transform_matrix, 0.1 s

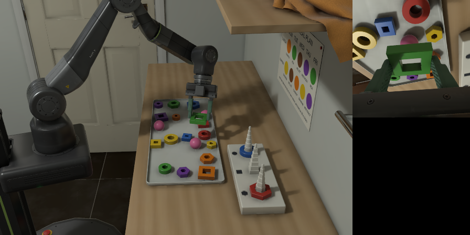R 585 -78 914, -24 -37 -90, 84 -54 0, 59. Base. Camera 154 -1232 1619, 25 83 -50, 95 -30 -3
matrix: 0.480 0.845 -0.237 0.585 0.761 -0.535 -0.367 -0.078 -0.437 -0.005 -0.900 0.914; gripper: 0.059
base: 0.000 0.000 0.000

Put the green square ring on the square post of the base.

matrix: 0.443 0.871 -0.211 0.601 0.784 -0.491 -0.380 -0.126 -0.435 0.003 -0.901 0.932; gripper: 0.046
